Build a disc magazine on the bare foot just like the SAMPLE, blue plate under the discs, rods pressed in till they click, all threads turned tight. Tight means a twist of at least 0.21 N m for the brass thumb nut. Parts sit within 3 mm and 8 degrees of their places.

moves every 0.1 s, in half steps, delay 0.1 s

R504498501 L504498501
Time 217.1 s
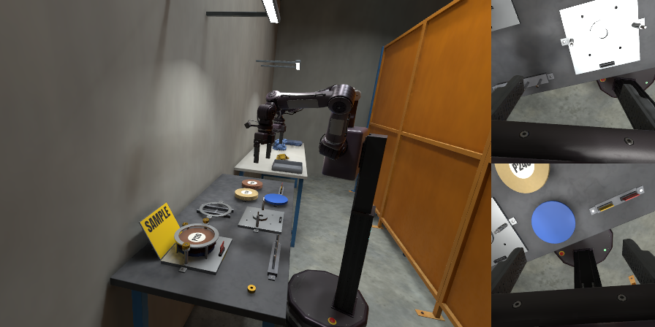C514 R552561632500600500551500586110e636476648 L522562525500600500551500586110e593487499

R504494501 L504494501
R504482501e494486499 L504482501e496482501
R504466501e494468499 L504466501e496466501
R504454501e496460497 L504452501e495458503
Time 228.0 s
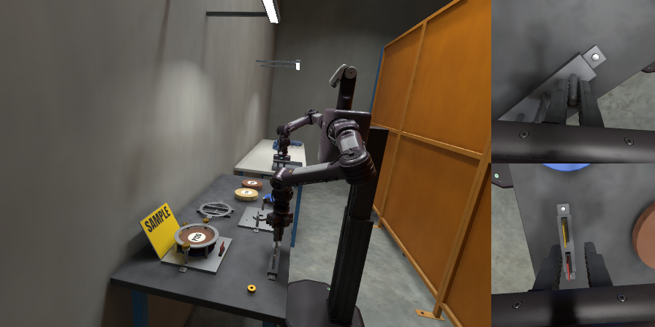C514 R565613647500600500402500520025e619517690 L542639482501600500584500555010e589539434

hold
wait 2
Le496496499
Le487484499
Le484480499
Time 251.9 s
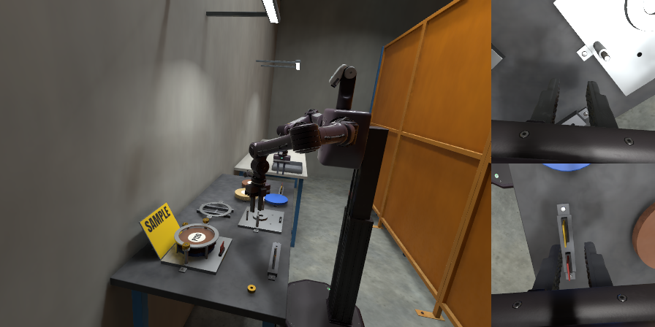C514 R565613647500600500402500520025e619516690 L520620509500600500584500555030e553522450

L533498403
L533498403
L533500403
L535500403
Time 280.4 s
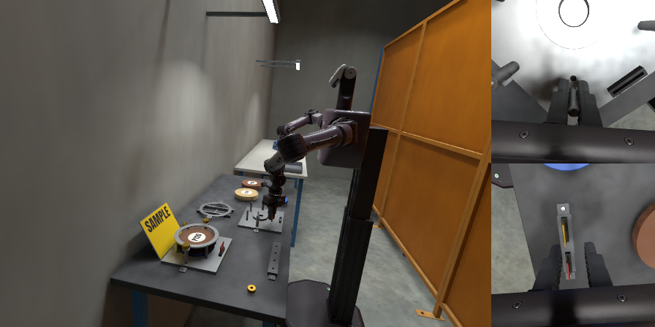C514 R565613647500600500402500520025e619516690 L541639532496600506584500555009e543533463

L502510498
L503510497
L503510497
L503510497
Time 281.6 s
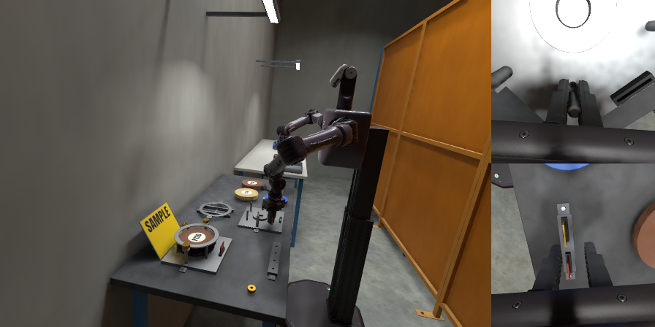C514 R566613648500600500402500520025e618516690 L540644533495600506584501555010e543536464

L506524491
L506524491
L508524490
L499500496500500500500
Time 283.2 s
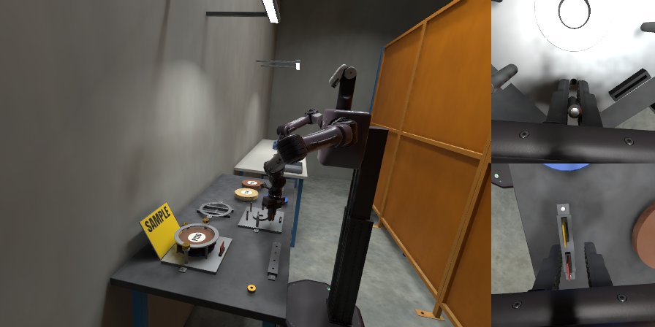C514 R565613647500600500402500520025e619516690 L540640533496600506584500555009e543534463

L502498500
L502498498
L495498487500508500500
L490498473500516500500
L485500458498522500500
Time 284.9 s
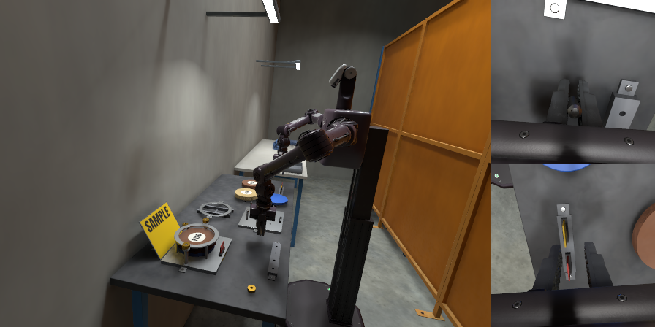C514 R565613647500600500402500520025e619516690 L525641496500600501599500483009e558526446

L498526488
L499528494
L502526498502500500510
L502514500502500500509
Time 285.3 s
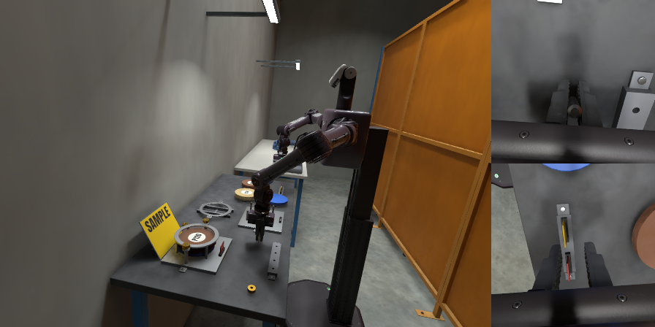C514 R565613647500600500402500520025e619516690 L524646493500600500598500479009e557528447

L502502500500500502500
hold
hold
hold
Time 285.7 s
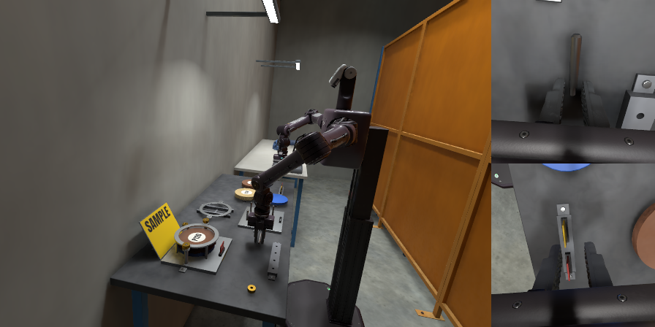C514 R565613647500600500402500520025e619516690 L524648493500600501598500479019e557529447

hold
hold
hold
hold
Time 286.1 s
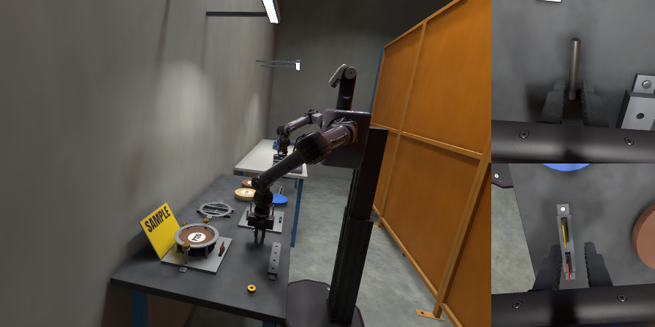C514 R565613647500600500402500520025e619516690 L524648493500600501598500479018e557529447

hold
L503500505
L504502511500500500482
hold
hold
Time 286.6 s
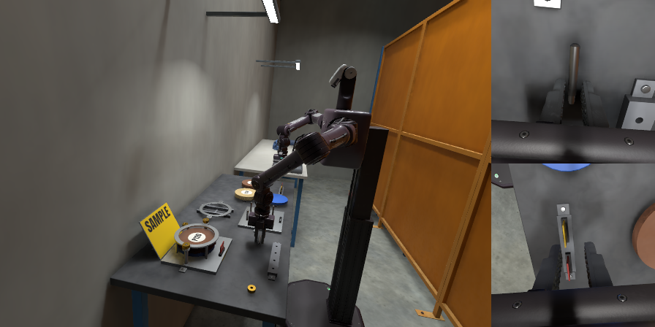C514 R565613647500600500402500520025e619516690 L524649494500600501598500479018e556529448

hold
hold
hold
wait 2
R492498481494500501505 L502476500
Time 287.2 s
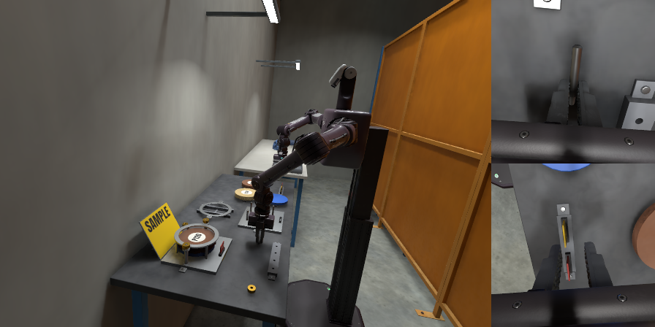C514 R565613647500600500402500520025e619516690 L524649494500600501598500479009e556529448

R481494459486500503500 L502452500
R471490439480500504500 L502432500
R461488422475500505500 L502420500e517468484
R455486411471500506500e462506494 L501414504
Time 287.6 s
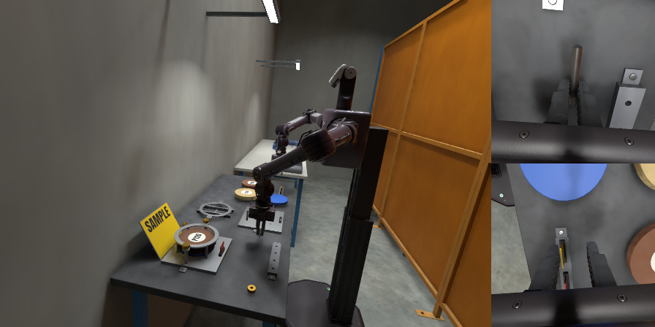C514 R560612637498599488402500520030e615516689 L524637494499600501598501479009e560526445

R454486410469500507500e464508493 L503418516502500498500
R454486408469502509500 L505434544511500496500
R452484408469502509500 L505452573522500495500
R452482408469500507500 L508472596527502494500
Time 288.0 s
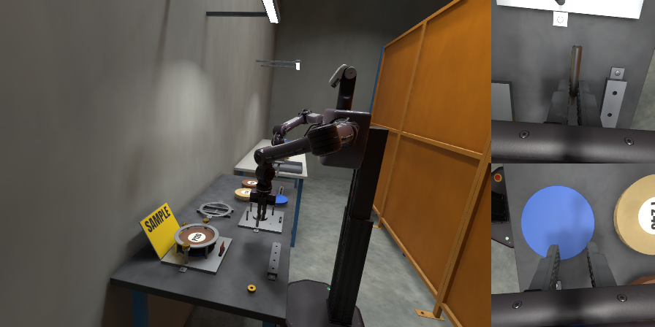C514 R549609616493594466402500521030e607517687 L524621501501600507598500479009e563521442

R452482408469500507500 L509486609531502493500
R452482410467502509500e460514486 L508492615533500493500
R455482411467502509500e462516484 L508492615535500493500
R457484415471500508500e455520481 L508490615535500493500
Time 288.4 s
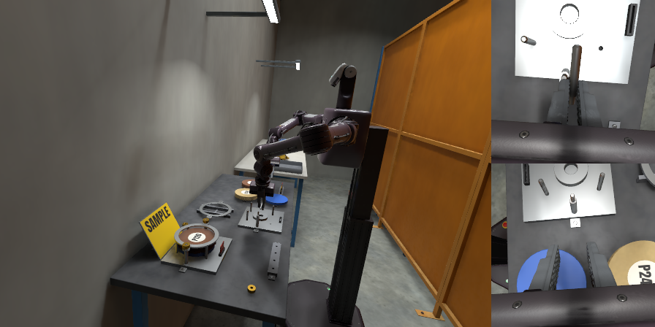C514 R538605596488583445402500521030e597520684 L526618525507595530598500478009e558521446

R461486422473500506500e461528480 L509490612533500493500
R472494447481500506500e472524483 L508486615533500493500e468522531
R486506470489502504500e481516488 L508486613535498493500e468520533
R493506487 L507488611533498493500
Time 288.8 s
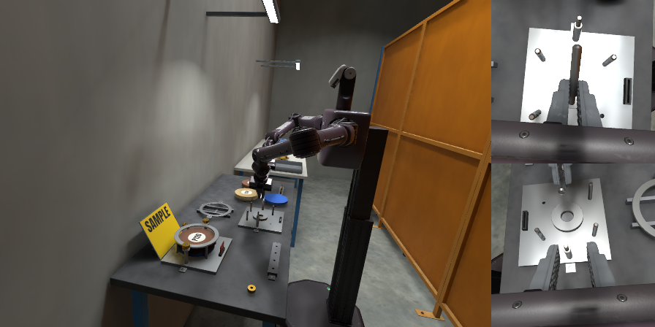C514 R531604581486572432402500521030e590524680 L527616551512584553598500478009e551525452

R502502498498500500500 L507490601530500496500
L505498573522500497500
R502498502 L503508542514498497500
L501508516
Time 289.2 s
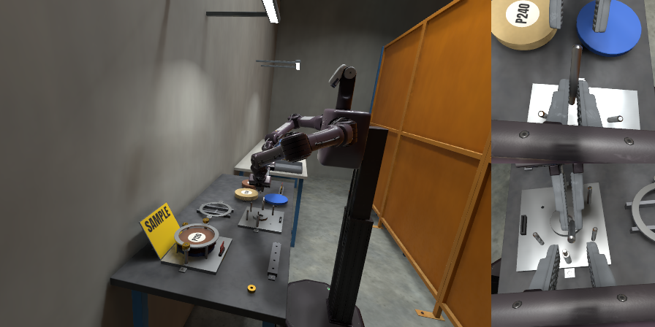C514 R530605580485571431402500521030e588525680 L528615570515572567598500478009e546531459

L501502504502500502500
hold
hold
hold
hold
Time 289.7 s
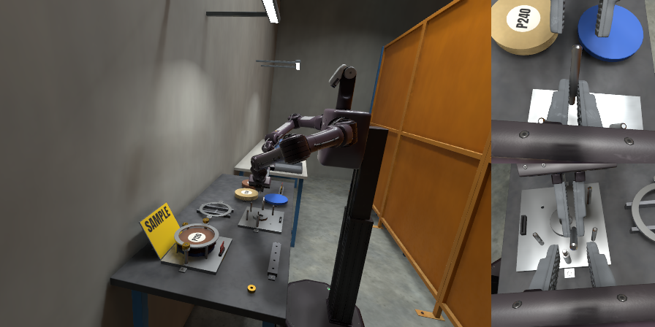C514 R530605580485571431402500521030e588525680 L528616571515571569598500479009e545533460

B499504499
B498515498
L503498495 B496528497
L501498487502500500500 B495534496
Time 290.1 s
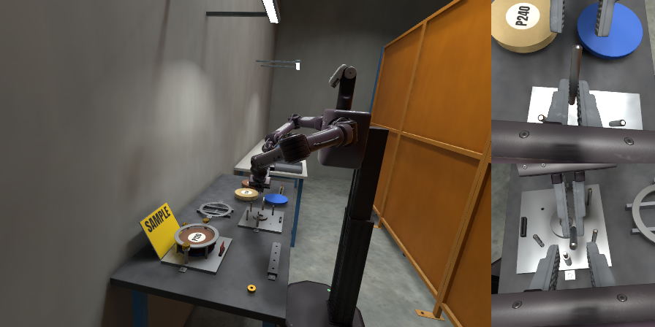C514 R530605578485570430402500522030e589525677 L528616569515572568598500478009e545533458

B495530497
B497518499
hold
hold
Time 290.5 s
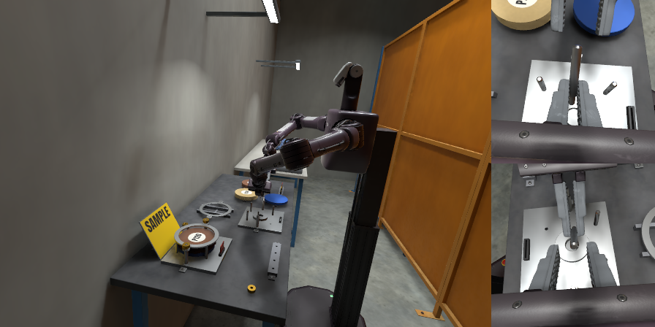C514 R530604563485571432402500522030e589525665 L527616554516570570597500478009e543533446

L504498518
hold
hold
hold
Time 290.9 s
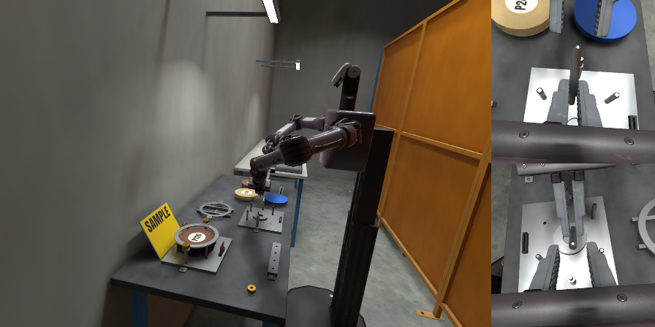C514 R530605568484570431403500522030e589525666 L527616559516571568597500477009e543533447

hold
hold
hold
R502500502
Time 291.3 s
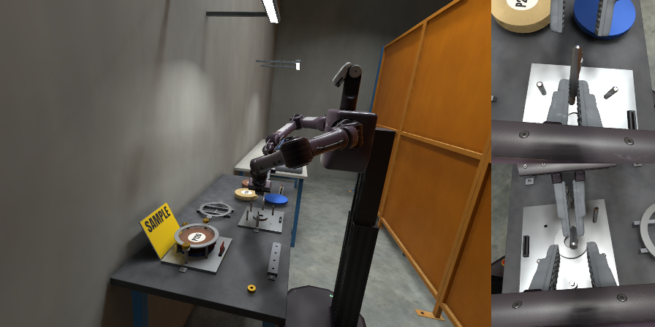C514 R530605566484571431403500522030e589525665 L527616557516571569597500478009e543533446

R500508490
R497518478
R496522474
R495522477
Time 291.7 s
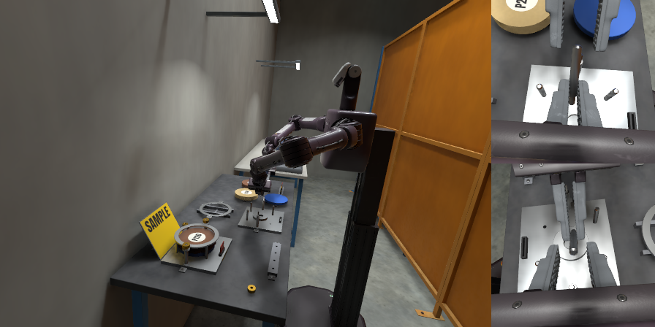C514 R529608564484571431403500522030e587527664 L527616557516571569597500477009e543533446

R498520480
R500518484
R500510490
hold
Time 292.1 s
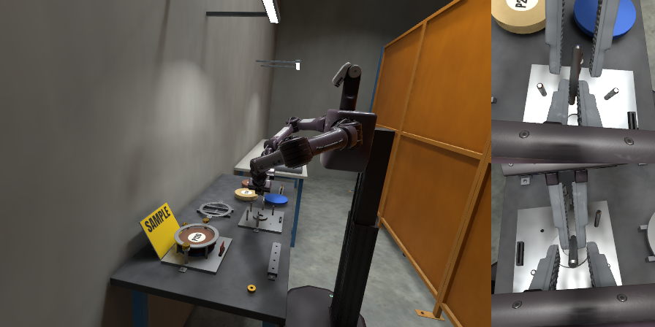C514 R528612560485571431402500522030e583530661 L527616557516571569597500477009e543533446

hold
R502498502500500500470
hold
hold
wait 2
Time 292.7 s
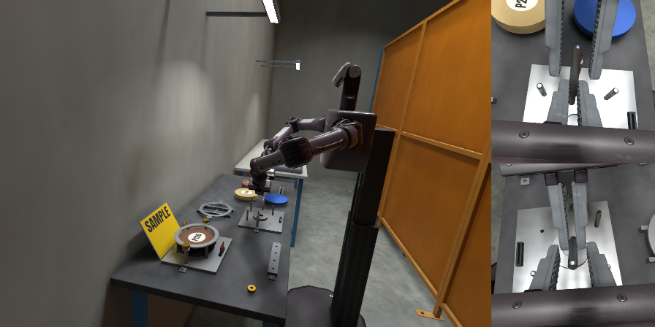C514 R528612559485571431402500522023e582530660 L527616557516571569597500477009e543533446

hold
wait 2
L502498500500500500525
hold
hold
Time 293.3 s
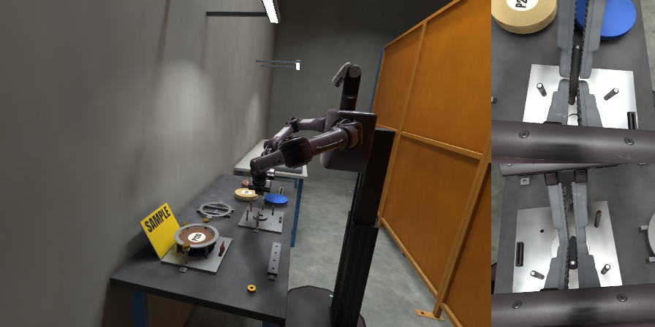C514 R528612559485571431403500522009e582530660 L527616557516571569597500478009e543533446

hold
hold
hold
L503494495
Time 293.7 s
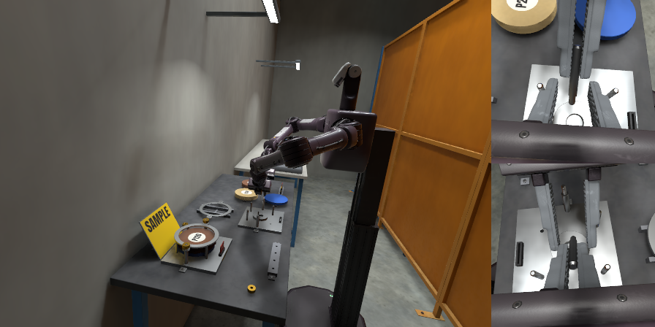C514 R528612559485571431402500522009e582530660 L527616557516571569597500478034e543533446

L499486486
L498478480
L497474476
L497476478
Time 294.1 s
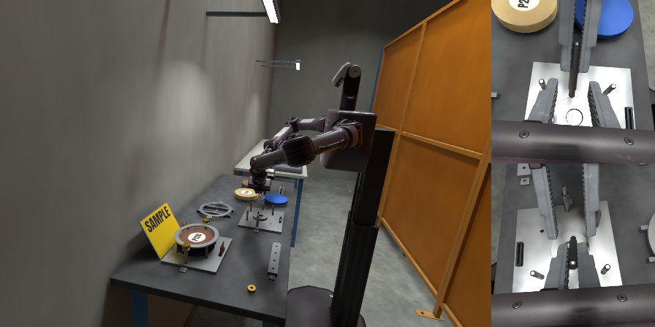C514 R528612559485571431402500522009e582530660 L526612554516571569597500478034e545531444

L498480480
L499486488
L501492496
hold
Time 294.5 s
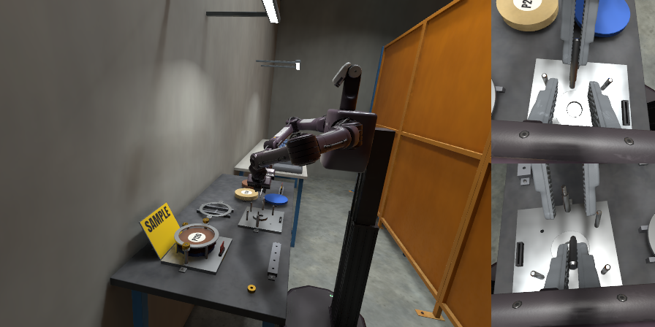C514 R528612559485571431402500522009e582530660 L526609550516571569597500478034e547529440

hold
hold
R505500495503504497500 L498500480
R507502486509510494500 L493500459
R511504477515516493500 L489498435
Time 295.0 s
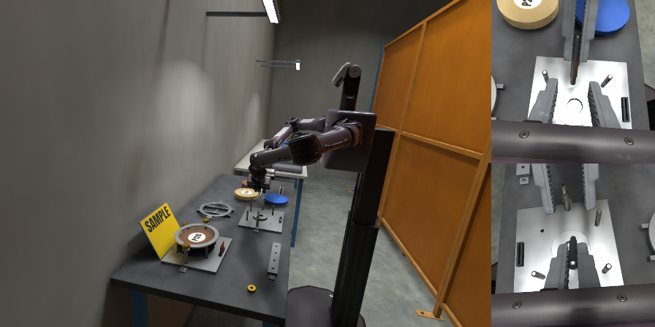C514 R528612559484572433403502525009e582530660 L525609547516571569597500478034e548529439

R514508472518520488500 L485498415
R514510470521522485500 L483500405
R516510470521522485500 L485502405498500500500
R516508470521522485500e449490446 L488506410490500502500e530482477
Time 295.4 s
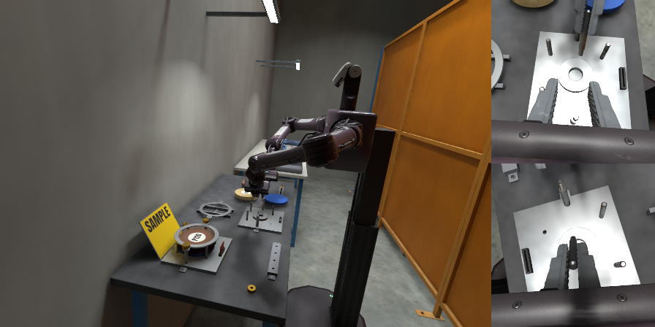C514 R531614552482583446408506540009e575530654 L521609528516571569598500478034e557527431

R514508472521524485500e447490438 L492510420480500504500
R515508474522524487500e451494435 L496512427473500506500
R517510474522522487500e453498428 L500514428467500507500
R519508473521522485500e457496426 L502514428465500508500
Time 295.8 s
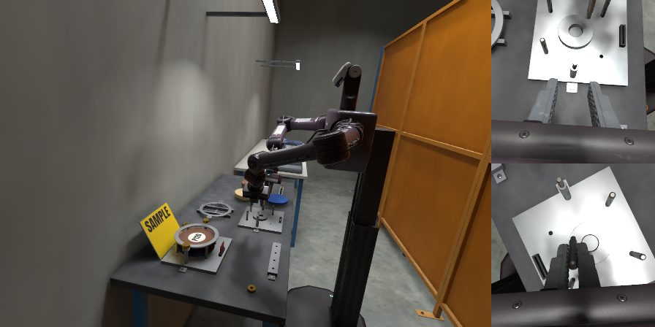C514 R533617546484592464418508557009e564528641 L519611510513581557598500478034e564523426

R519506473521524485500 L502516428467500507500
R516506472521524485500 L502516428467500507500
R516508472521524485500 L502514428465500508500
R517510476522522487500 L500512428465500508500
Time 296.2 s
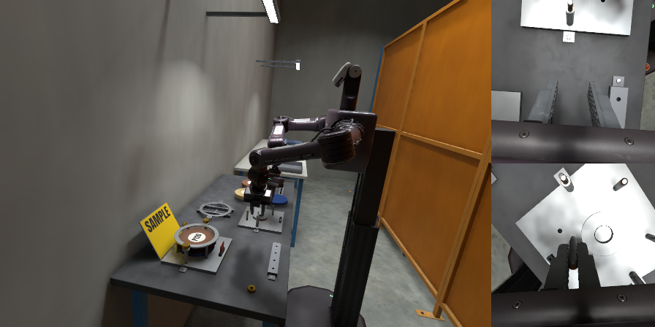C514 R537619539490598482430506572009e556528624 L519615493508594534598500478034e567522424

R518512480520522487500 L502512428465500508500
R517514484518520488500e490494428 L503512432467500507500
R513518487514516489500e493488434 L503510438471500507500
R510532488507510494500e497502451 L502506452479498505500
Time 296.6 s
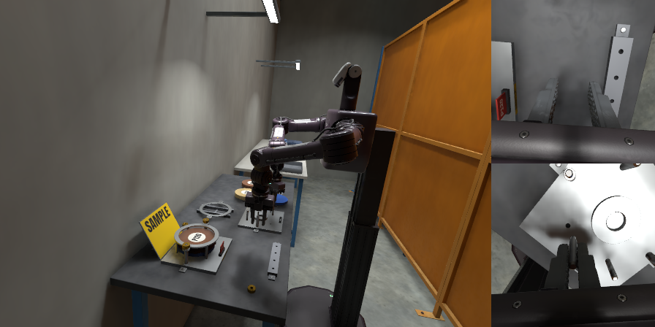C514 R540622535498600498443501582009e552528606 L519618477502600510598500478034e568522424

R508546488e502520471 L501504469484498503500e495496505
R505546495e503530479 L503500487
R502536502 L502498500
R503520503
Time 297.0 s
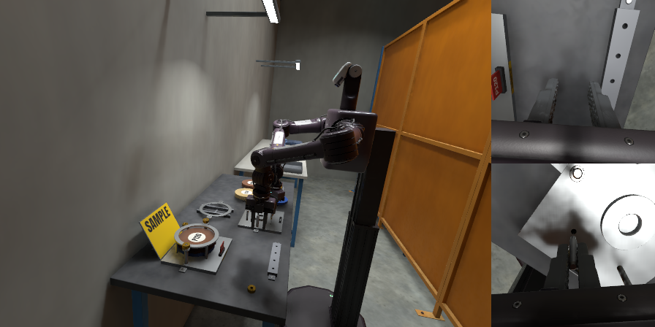C514 R541632532500600500446500584009e552531599 L519619471500600501598500479034e568521424

R502504502
hold
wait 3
R503498503 L505498503
hold
